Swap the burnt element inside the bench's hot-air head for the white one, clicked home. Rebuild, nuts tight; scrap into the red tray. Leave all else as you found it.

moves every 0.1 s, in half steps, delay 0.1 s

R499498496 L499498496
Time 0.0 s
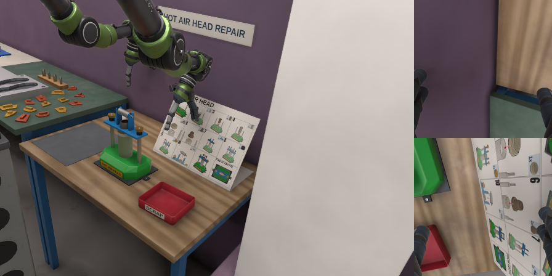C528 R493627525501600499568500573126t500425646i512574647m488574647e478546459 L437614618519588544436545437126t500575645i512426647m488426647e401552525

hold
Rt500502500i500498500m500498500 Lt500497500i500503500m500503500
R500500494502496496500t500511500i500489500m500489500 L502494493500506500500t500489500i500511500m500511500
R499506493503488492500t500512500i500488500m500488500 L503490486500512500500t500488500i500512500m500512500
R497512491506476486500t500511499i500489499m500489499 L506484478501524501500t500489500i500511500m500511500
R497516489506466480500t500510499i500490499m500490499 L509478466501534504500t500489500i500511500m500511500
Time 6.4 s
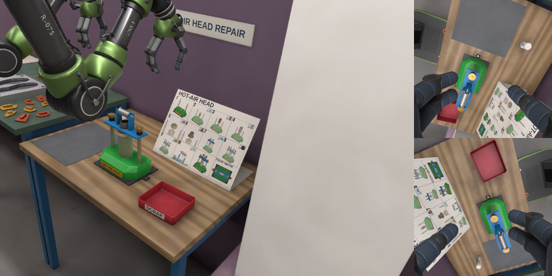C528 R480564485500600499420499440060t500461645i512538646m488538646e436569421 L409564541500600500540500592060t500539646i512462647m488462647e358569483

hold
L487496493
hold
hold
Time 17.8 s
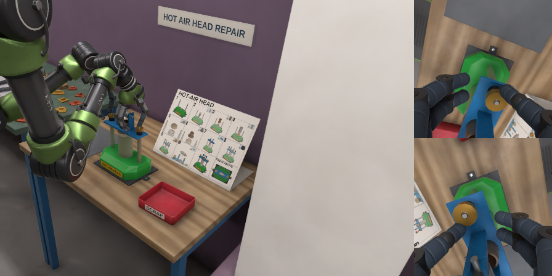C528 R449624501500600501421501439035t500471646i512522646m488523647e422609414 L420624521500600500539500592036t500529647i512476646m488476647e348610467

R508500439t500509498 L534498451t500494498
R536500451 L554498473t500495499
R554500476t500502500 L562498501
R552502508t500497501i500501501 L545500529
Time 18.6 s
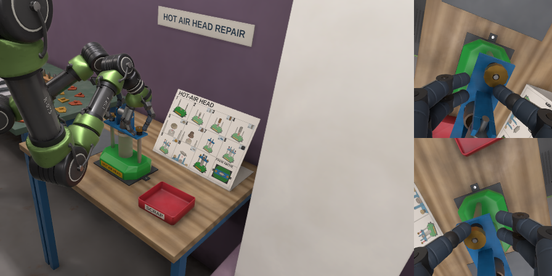C528 R457624497500600500421500439031t500476645i512523647m488524647e424609412 L428623520500600500539500592029t500522645i512476646m488476647e353609469

R446498519 L441504493t500503501
R445498492 L455504468
R456498465t500504500 L477502450
R479498449t500506499 L505500448t500496500
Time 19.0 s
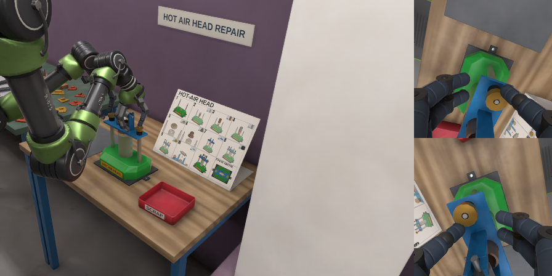C528 R449623501501600501421501438038t500469646i512523647m488524647e422609415 L420623521501600500539499592037t500530646i512476646m488476647e348610467

R507500441t500508499 L532500453t500494499
R535502450t500507499 L553500471t500494499
R557502473 L565500496t500497500
R556502504 L549500528t500502501
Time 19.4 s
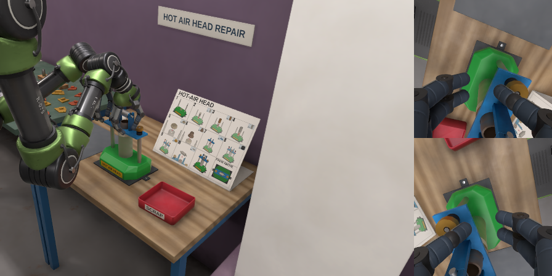C528 R449623493501600501421501438028t500478645i512523647m488524647e421610408 L423623514500600500538500592027t500521644i512476646m488476647e348610466

R537500533t500498500 L520502550t500504501
R510498548t500497500 L489500552t500505501
R483496549t500496501 L461500540t500506501
R461496537 L444500517t500506501
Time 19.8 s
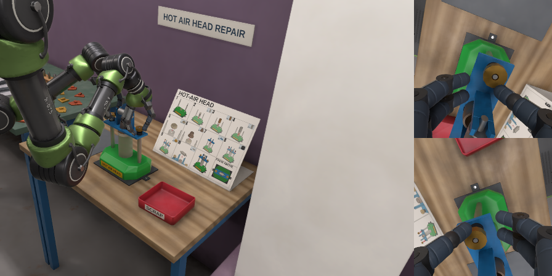C528 R457624497500600500421500439030t500477645i512523647m488524647e424609412 L428623520500600500539500592030t500523645i512476646m488476647e354609469

R446498516t500499500 L441500490t500502501
R445498489t500502499 L455500468
R456498465t500504499 L477500450t500497500
R479498449t500507499 L505500448t500494499
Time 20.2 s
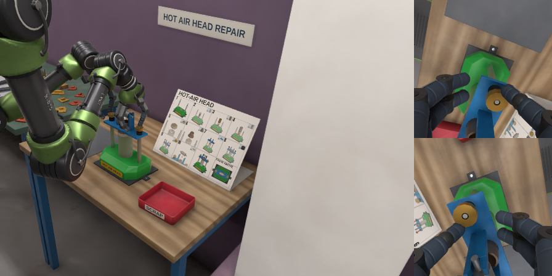C528 R449623501501600501421501438038t500469646i512523647m488524647e422609415 L420623521500600500539500592038t500531647i512476646m488476647e348610467

R507500441t500509498 L532498453t500493499
R535502450t500507498 L553498471t500492498
R556502472 L568498493t500493498
R555502503 L555498525
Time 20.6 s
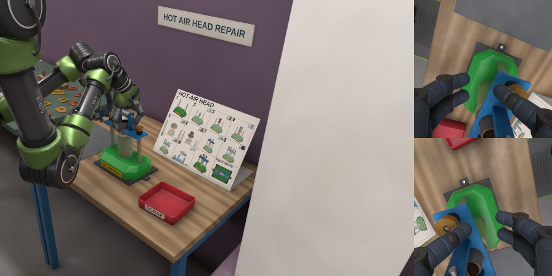C528 R447623494501600501422501438029t500478644i512523647m488524647e421610408 L420623515500600500537500593028t500521645i512476646m488476647e348610466

R542500532t500497501 L523502547t500504501
R510498548t500496502 L489500552t500505501
R482496551 L461500540t500505502
R460496536t500497501 L444498517t500505502
